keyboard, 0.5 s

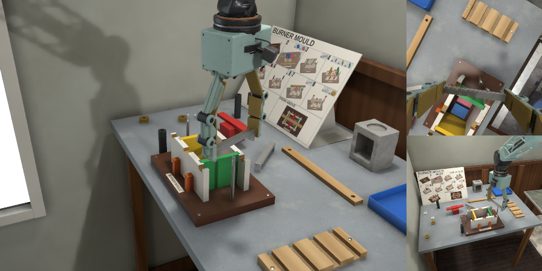R 66 405 778, 1 100 0, -69 1 -72, 135. Base. Camera 571, 0 45 89, 100 0 0

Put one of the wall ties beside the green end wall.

> a14 f15 w14 e16 x12
